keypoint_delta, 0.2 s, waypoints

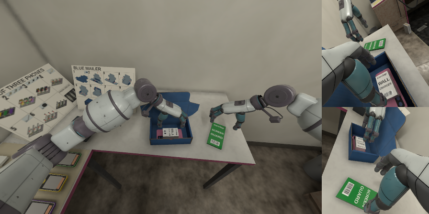R 331 522 377, 0 100 -1, -88 0 47, 94, tips 21 0 153, 30 115 154, 6 115 154. L 54 536 376, 2 100 -1, -100 2 -4, 96, tips 21 0 153, 30 -116 154, 5 -117 154. Base. Head -2 47. Camera 651, 0 73 69, 100 0 0

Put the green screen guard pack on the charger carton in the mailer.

R500516499504500499496500503t500500500i500500500m500500500 L468498495506501501497500504t500497500i500504500m500504500 B500500500 E500500
